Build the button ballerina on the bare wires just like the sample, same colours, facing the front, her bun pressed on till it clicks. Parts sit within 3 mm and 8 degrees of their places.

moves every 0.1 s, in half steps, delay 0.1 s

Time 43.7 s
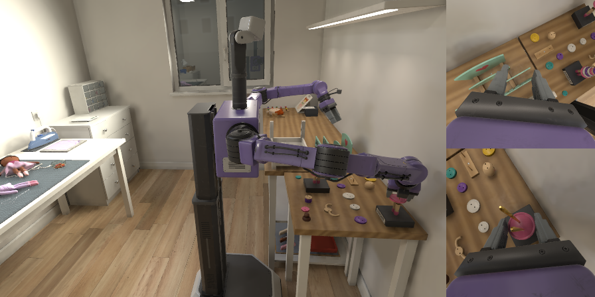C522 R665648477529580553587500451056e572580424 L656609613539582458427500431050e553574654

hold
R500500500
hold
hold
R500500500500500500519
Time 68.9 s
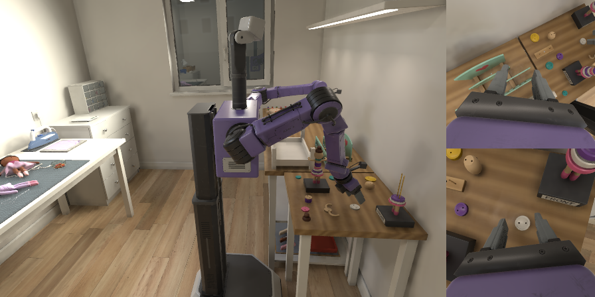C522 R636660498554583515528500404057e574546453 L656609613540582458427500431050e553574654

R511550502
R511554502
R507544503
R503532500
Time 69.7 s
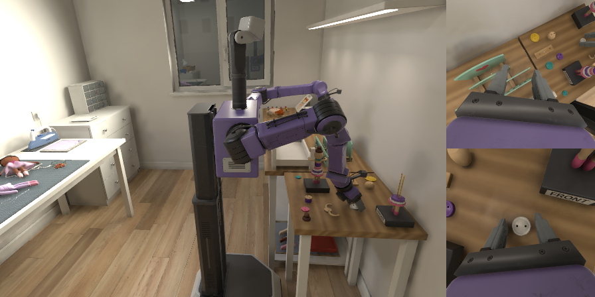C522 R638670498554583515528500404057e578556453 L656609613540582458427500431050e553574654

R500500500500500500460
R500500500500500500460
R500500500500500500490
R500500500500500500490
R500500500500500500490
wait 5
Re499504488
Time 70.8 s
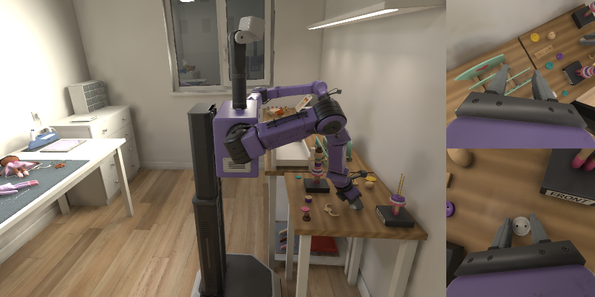C522 R638670498554583515528500404038e579556453 L656609613540582458427500431050e553574654

Re500514476
R499494498e499516467
R502486496e495506469
R508468490500504500500
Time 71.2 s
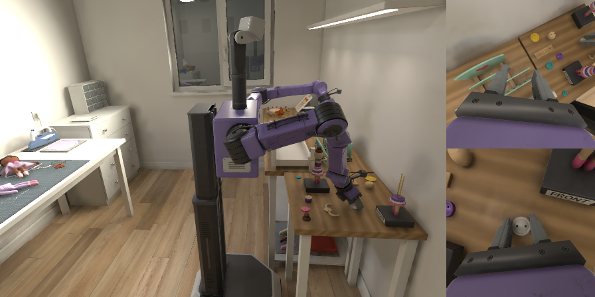C522 R638670498554583515528500404038e578557450 L656609613539582458427500431050e553574654

R516448484500506500500
R527424476500510500500
R536404465500512500500
R545390456500514500500
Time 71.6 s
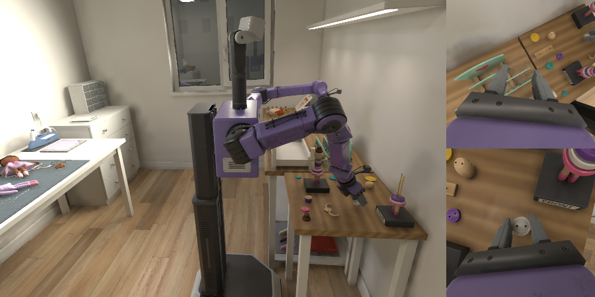C522 R640662496554583514525500403038e576553448 L656609613539582458427500431050e553574654

R550382453500516500500
R551380452500518500500
R553380450500518500500
R551380452500518500500
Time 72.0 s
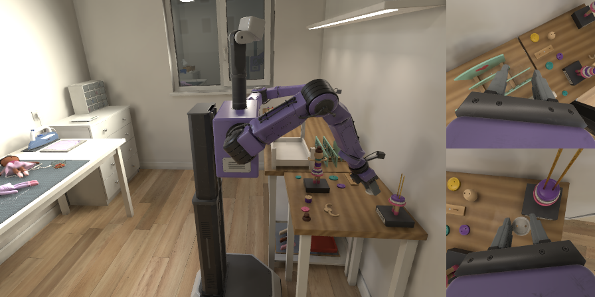C522 R648644488555583509517500401038e570540451 L656609613539582458427500431050e553574654

R550382450501518502500
R545390453501516502500
R541404457500514500500
R531424468500512500500
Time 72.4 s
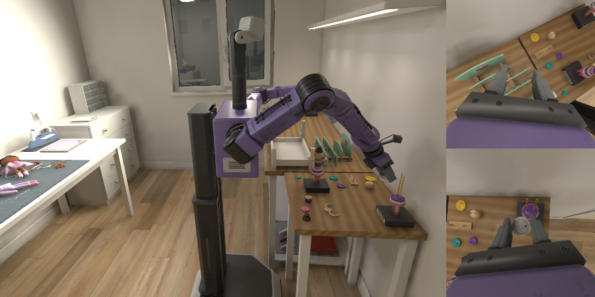C522 R656626481556583504507500400038e564535445 L656609613539582458427500431050e553574654

R524446478
R515468487500506500500
R507484493
hold
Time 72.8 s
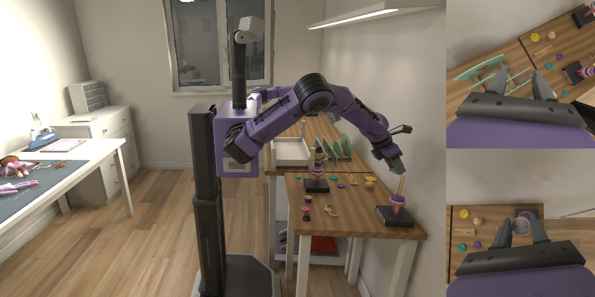C522 R660617477556583501502500400038e562534442 L656609613540582458427500431050e553574654

hold
hold
R502500499
R512500496
R523502494
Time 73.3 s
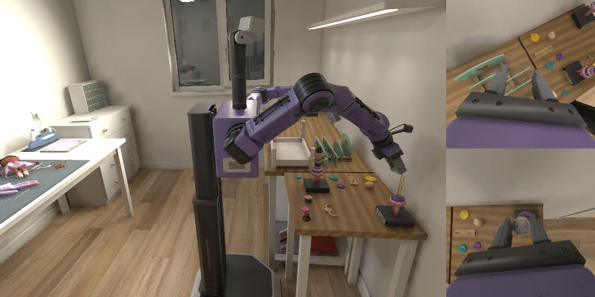C522 R660617477556583501502500400038e562534442 L656609613540582458427500431050e553574654

R535506490
R539510490
R531514493
R518516497
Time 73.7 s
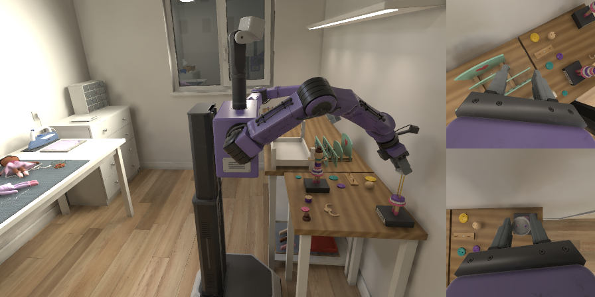C522 R665618475556583501502500400038e565537442 L656609613540582458427500431050e553574654

R506514498
R502512499
hold
hold
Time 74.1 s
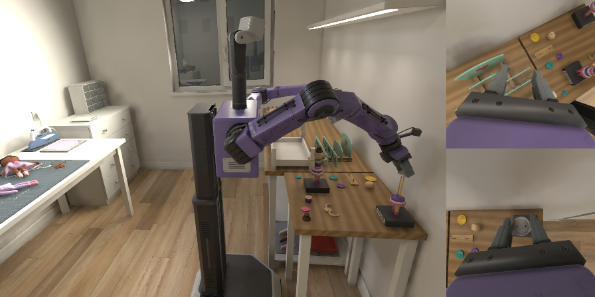C522 R666620475556583501502500400038e567539442 L656609613540582458427500431050e553574654

hold
hold
R500518500e504500509
R500540500
R500572500
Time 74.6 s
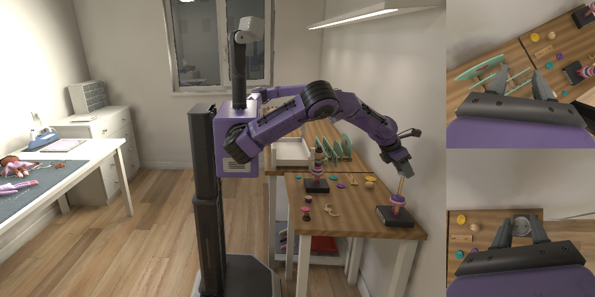C522 R666621475556583501502500400038e567540442 L656609613540582458427500431050e553574654

R500596500
R500606500
R499604498
R498580501
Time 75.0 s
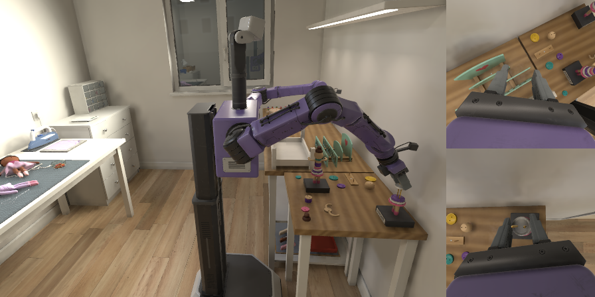C522 R667635475556583501502500400038e571544445 L656609613540582458427500431050e553574654

R497554500
R498528501
hold
hold
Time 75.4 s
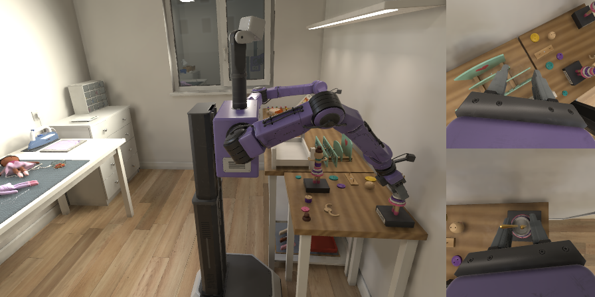C522 R666644475556583501502500400038e574548447 L656609613540582458427500431050e553574654

hold
hold
R500498500500500500519
hold
hold
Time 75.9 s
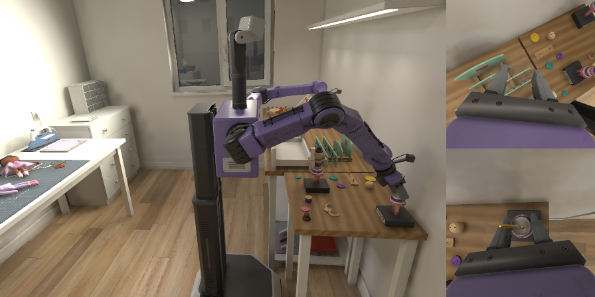C522 R666645475556583501502500400056e574549447 L656609613540582458427500431050e553574654

hold
R499496498 L498500494
R495486496 L493502483500502500500
R484474487500498500500 L487504460500504500500
R466462473500496500500 L476508434500508500500
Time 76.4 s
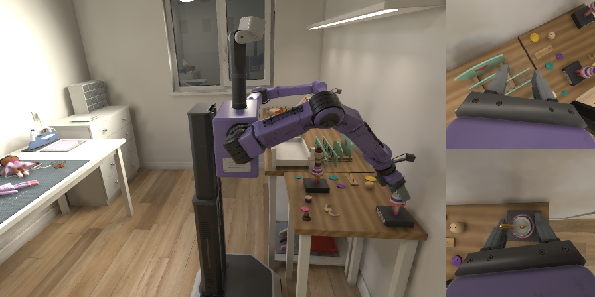C522 R666644475556583501502500400057e574548447 L656609612539582458427500432050e553574654

R442456455500492500500e448444458 L466510407500512500500
R421452436500490500500 L459514382502514499500
R406454419502488499500 L453514367501516502500
R400458407502488499500 L450516359500516500500
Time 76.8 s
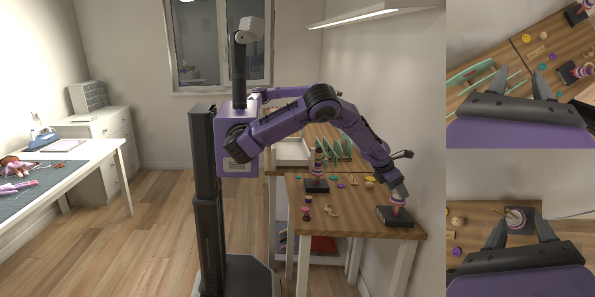C522 R659638470556583503505500400057e567541442 L651611600537582456424500435050e553574654

R402466395502486499495 L449516358500518500500
R406472388500486500500e392484395 L449518358500518500500
R418480387500486500492 L449518358500518500500
R428484391500488500500 L449518358500518500500
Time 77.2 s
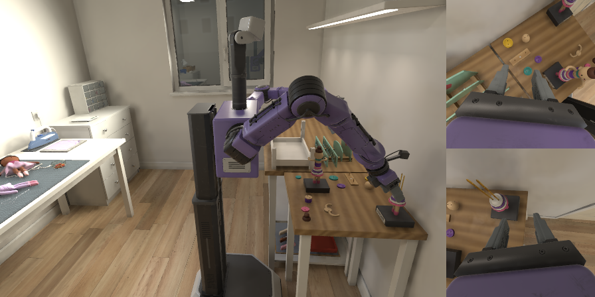C522 R644631454557582507512500401052e552534427 L644613578533582454418501442050e557571652

R444490410500490500500 L449518358500518500500
R459494431500492500500 L450518359500518500500
R473498458 L448520360498516501500e566474448
R487500478 L449520362498516501500
